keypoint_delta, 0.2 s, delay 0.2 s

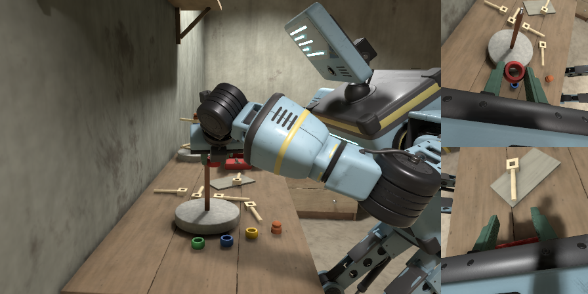R 82 362 1413, -2 64 -77, -100 0 2, 53. L -15 205 747, -9 65 76, 99 0 12, 33. Base. Camera 1225, 0 23 97, 100 0 0

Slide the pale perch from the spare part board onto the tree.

R499510376483500496484500509 L500500500492500499507500501 B500500500
